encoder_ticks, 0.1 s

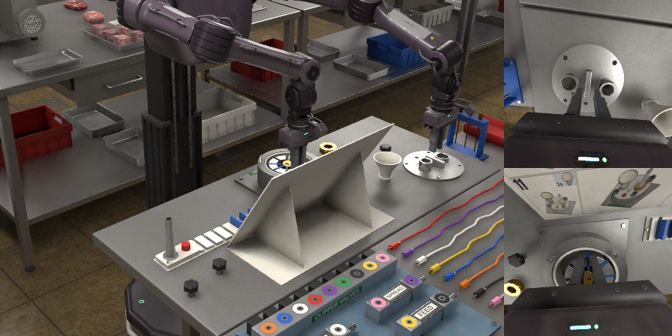R joints 89 2 -114 87 -66 0 -5, 422 41 81, 0 0 -100, 0 -100 0, 14. L joints 80 38 -108 36 -69 14 -87, 589 451 70, 0 0 -100, 3 -100 0, 21. Torso joints 847. Base. Camera 1596 -1192 1013, -65 59 -49, 67 75 1
3058,2073,750,3032,1300,2046,1987,14,2959,2478,821,2454,1267,2209,1064,21,847,0,0,2048

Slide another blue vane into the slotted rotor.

3058,2073,750,3032,1300,2046,1987,14,2959,2478,821,2455,1267,2209,1064,21,847,0,0,2048
